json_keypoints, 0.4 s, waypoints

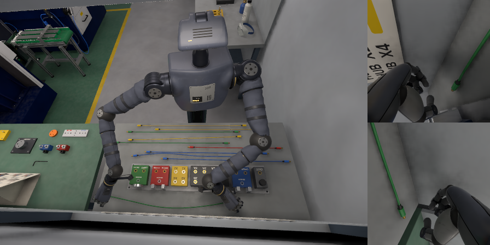R 487 -636 69, -5 -73 -68, 100 -7 0, 9, tips 17 30 106, 18 64 107, 6 43 74, -10 40 66, -21 39 60. L 591 124 69, -7 76 -64, -100 -9 0, 9, tips 17 -30 107, 18 -65 108, 6 -43 74, -10 -40 66, -22 -39 60. Base. Camera 634 -98 1053, -49 -1 -87, 11 99 -8
{"right": {"points": [493.5, -548.7, 150.8, 472.8, -635.0, 68.7, 501.7, -637.1, 68.8], "thumb": [17.2, 29.6, 106.2], "index": [17.6, 63.9, 107.4], "middle": [6.1, 43.3, 74.4], "ring": [-9.7, 40.2, 66.3], "little": [-21.3, 39.0, 59.6]}, "left": {"points": [599.6, 32.7, 146.3, 576.3, 122.7, 69.0, 605.6, 125.4, 68.9], "thumb": [17.5, -29.6, 106.6], "index": [17.7, -64.7, 107.7], "middle": [6.4, -43.2, 74.5], "ring": [-10.0, -40.2, 66.5], "little": [-21.5, -39.4, 59.7]}, "base": [0.0, 0.0, 0.000]}

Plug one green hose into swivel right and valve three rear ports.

{"right": {"points": [519.2, -555.6, 90.5, 465.9, -627.5, 9.2, 491.7, -640.7, 9.2], "thumb": [17.6, 29.9, 105.8], "index": [17.1, 64.0, 107.4], "middle": [6.2, 43.3, 73.9], "ring": [-9.7, 40.2, 65.9], "little": [-21.0, 39.0, 60.0]}, "left": {"points": [592.8, 27.2, 83.5, 574.7, 118.8, 6.7, 604.0, 119.7, 6.6], "thumb": [17.0, -29.7, 106.6], "index": [17.6, -64.2, 107.7], "middle": [6.4, -43.3, 75.0], "ring": [-10.4, -40.2, 66.4], "little": [-21.3, -39.5, 59.7]}}
